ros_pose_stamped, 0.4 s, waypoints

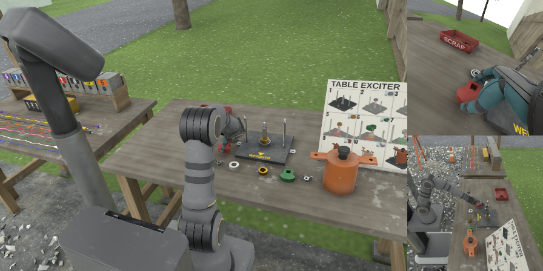R 532 123 855, 1 42 -91, 100 -1 0, 49, tips 13 9 105, 20 71 105, 5 71 105. Base. Camera -334 -270 1532, 73 41 -54, 41 -90 -13
pose: {position: {x: 0.5319, y: 0.1231, z: 0.8551}, orientation: {x: -0.694, y: -0.687, z: -0.154, w: 0.150}}
gripper: {position: 0.0493}
thumb: {thumb_x: 0.0126, thumb_y: 0.0087, thumb_z: 0.1045}
index: {index_x: 0.0197, index_y: 0.0705, index_z: 0.1051}
middle: {middle_x: 0.0050, middle_y: 0.0707, middle_z: 0.1049}
base: {forward: 0.0000, left: 0.0000, turn_left: 0.000}

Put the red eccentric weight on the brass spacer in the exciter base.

pose: {position: {x: 0.5329, y: 0.0376, z: 0.9455}, orientation: {x: -0.695, y: -0.687, z: -0.154, w: 0.150}}
gripper: {position: 0.0348}
thumb: {thumb_x: 0.0146, thumb_y: 0.0341, thumb_z: 0.0996}
index: {index_x: 0.0189, index_y: 0.0573, index_z: 0.1036}
middle: {middle_x: 0.0046, middle_y: 0.0576, middle_z: 0.1021}
base: {forward: 0.0001, left: 0.0000, turn_left: 0.000}
